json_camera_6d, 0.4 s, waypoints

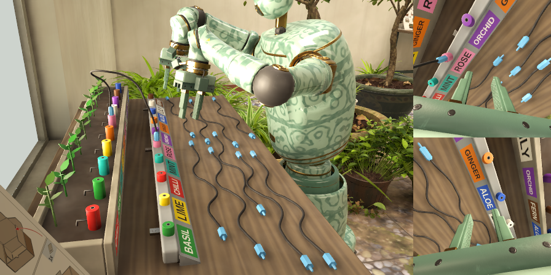R -119 -176 1245, -22 88 41, -98 -20 -9, 36. L -51 -67 1047, -19 96 23, 80 2 60, 36. Base. Camera 437, 1 -93 -37
{"right": {"position": [-0.119, -0.176, 1.245], "rotation": [-0.004, 0.421, -0.907, -0.976, -0.200, -0.089], "gripper": 0.036}, "left": {"position": [-0.051, -0.067, 1.047], "rotation": [-0.567, -0.293, 0.770, 0.802, 0.015, 0.597], "gripper": 0.036}, "base": [0.000, 0.000, 0.000]}

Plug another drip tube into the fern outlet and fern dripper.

{"right": {"position": [-0.144, -0.208, 1.399], "rotation": [0.102, 0.705, -0.701, -0.973, -0.075, -0.217], "gripper": 0.036}, "left": {"position": [-0.051, -0.077, 1.106], "rotation": [-0.416, 0.049, 0.908, 0.909, -0.019, 0.417], "gripper": 0.036}, "base": [0.000, 0.000, 0.000]}
